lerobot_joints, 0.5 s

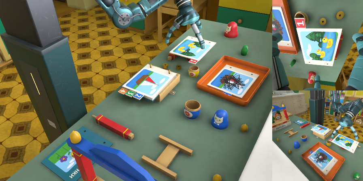R joints 31 25 89 -43 -101 -101, 436 -310 122, 11 -12 -99, 51 86 -4, 148, tips 0 -103 140, 89 52 140, -89 51 141. Torso joints 673. Base. Camera -512 -761 670, 60 50 -63, 60 -80 -7
{"j1.pos": 31.2, "j2.pos": 24.9, "j3.pos": 89.1, "j4.pos": -43.4, "j5.pos": -100.5, "j6.pos": -100.8, "grip.pos": 100, "thumb_x.pos": 0.0, "thumb_y.pos": -103.4, "thumb_z.pos": 139.9, "index_x.pos": 89.3, "index_y.pos": 51.6, "index_z.pos": 140.5, "middle_x.pos": -88.9, "middle_y.pos": 51.3, "middle_z.pos": 140.9, "t1.pos": 672.6, "forward.pos": 0.0, "left.pos": 0.0, "turn_left.pos": 0.0}

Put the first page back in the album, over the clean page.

{"j1.pos": 30.6, "j2.pos": 38.9, "j3.pos": 62.3, "j4.pos": -40.4, "j5.pos": -98.8, "j6.pos": -97.1, "grip.pos": 100, "thumb_x.pos": 0.0, "thumb_y.pos": -102.4, "thumb_z.pos": 140.4, "index_x.pos": 89.1, "index_y.pos": 51.3, "index_z.pos": 140.5, "middle_x.pos": -89.1, "middle_y.pos": 51.6, "middle_z.pos": 140.7, "t1.pos": 672.6, "forward.pos": 0.2, "left.pos": 0.0, "turn_left.pos": 0.0}
